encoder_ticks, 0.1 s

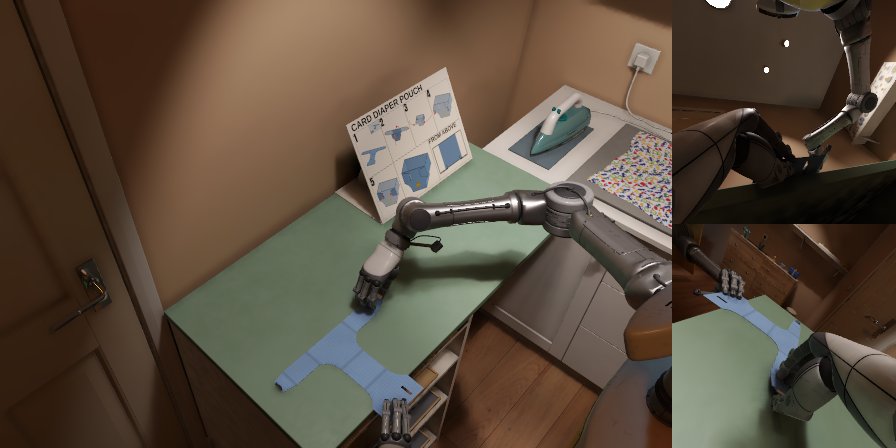R joints 64 47 -65 85 114 -54 -55, 666 -104 20, -1 16 -99, -2 99 16, 22, tips 15 31 134, 25 70 135, 6 70 135, -11 70 131. L joints -14 10 -6 102 147 -60 -126, 445 66 2, 65 -75 4, 6 0 -100, 0, tips 17 -43 134, 25 -55 136, 7 -56 135, -12 -54 132. Torso joints 678. Base. Camera 102 609 1190, 50 -50 -71, -71 -70 0
2779,2583,1308,3021,3349,1432,1422,22,15,31,134,25,70,135,6,70,135,-11,70,131,1892,2157,1977,3213,3723,1367,619,0,17,-43,134,25,-55,136,7,-56,135,-12,-54,132,678,0,0,2048

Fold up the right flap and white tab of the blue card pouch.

2833,2575,1235,3046,3271,1431,1516,22,15,32,134,25,70,135,6,70,135,-11,71,131,1891,2157,1977,3212,3723,1368,620,0,17,-63,126,22,-43,131,6,-52,133,-11,-47,129,678,0,0,2048
